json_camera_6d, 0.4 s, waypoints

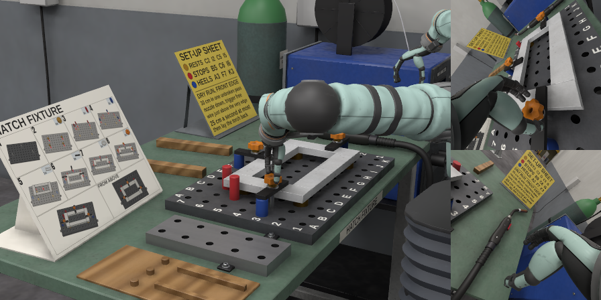R 543 -205 2005, 0 95 31, -74 -21 64, 64, tips 13 1 104, 18 78 105, 3 77 105. L 111 55 1549, 0 95 32, 12 32 -94, 48, tips 13 -9 104, 20 -69 105, 5 -69 105. Base. Camera 623, 0 -95 -32
{"right": {"position": [0.543, -0.205, 2.005], "rotation": [-0.671, 0.234, -0.703, -0.741, -0.211, 0.637], "gripper": 0.064, "thumb": [0.013, 0.001, 0.104], "index": [0.018, 0.078, 0.105], "middle": [0.003, 0.077, 0.105]}, "left": {"position": [0.111, 0.055, 1.549], "rotation": [0.993, -0.041, 0.111, 0.118, 0.317, -0.941], "gripper": 0.048, "thumb": [0.013, -0.009, 0.104], "index": [0.020, -0.069, 0.105], "middle": [0.005, -0.069, 0.105]}, "base": [0.000, 0.000, 0.000]}

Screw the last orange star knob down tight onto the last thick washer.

{"right": {"position": [0.543, -0.206, 2.005], "rotation": [-0.671, 0.236, -0.703, -0.742, -0.211, 0.637], "gripper": 0.064, "thumb": [0.013, 0.000, 0.104], "index": [0.018, 0.078, 0.105], "middle": [0.003, 0.077, 0.105]}, "left": {"position": [0.111, 0.062, 1.552], "rotation": [0.993, -0.039, 0.110, 0.116, 0.318, -0.941], "gripper": 0.048, "thumb": [0.013, -0.009, 0.104], "index": [0.020, -0.069, 0.105], "middle": [0.005, -0.069, 0.105]}, "base": [0.000, 0.000, 0.000]}
